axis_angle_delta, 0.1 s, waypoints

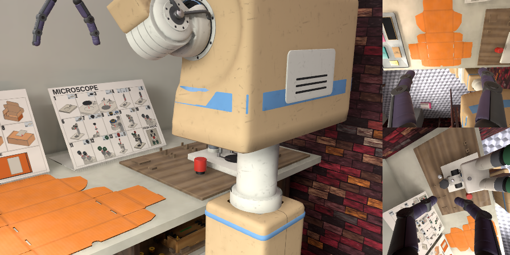R 378 -273 386, 12 -12 -98, -90 40 -16, 35, tips 0 -27 145, 0 25 145. L 350 291 438, 0 0 -100, 0 -100 0, 126, tips 0 75 146, 0 -74 147. Base. Camera -500 713 452, 70 -68 -24, -70 -72 1

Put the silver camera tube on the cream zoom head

right position: 3.8 -4.0 -7.2; rotation: 0.03 0.20 0.98 28.8; gripper: 4.2; thumb: 0.0 -0.3 0.1; index: 0.0 0.5 0.1
left position: 0.0 0.0 0.0; rotation: 0.73 -0.68 -0.04 0.1
base: 0.0 0.0 0.1
